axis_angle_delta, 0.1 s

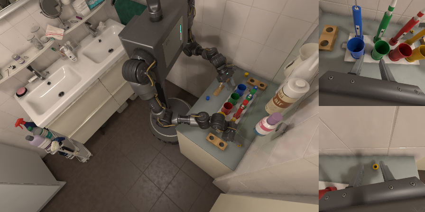R 627 -199 84, 72 3 -69, 5 -100 0, 45. L 472 129 111, 64 -24 -74, -35 -94 0, 44. Base. Camera 470 -590 1093, -34 34 -88, 87 47 -16

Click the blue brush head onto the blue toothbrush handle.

right position: 1.3 -0.5 -3.8; rotation: -0.03 0.06 -1.00 1.4
left position: -0.3 2.2 0.2; rotation: -0.27 -0.69 -0.67 8.1
base: 0.0 0.0 0.0
